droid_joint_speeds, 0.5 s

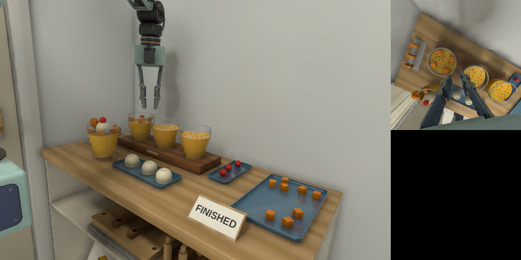R joints -21 36 -2 80 2 63 -25, 568 191 171, 1 0 -100, 69 -73 0, 26. Torso joints 409. Base. Camera -2 -446 298, 77 59 -25, 62 -78 6

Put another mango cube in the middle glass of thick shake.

[0.29, -0.02, -0.15, 0.07, 0.09, -0.05, -0.25, 0.81, -0.001, 0.000, 0.000, 0.000]
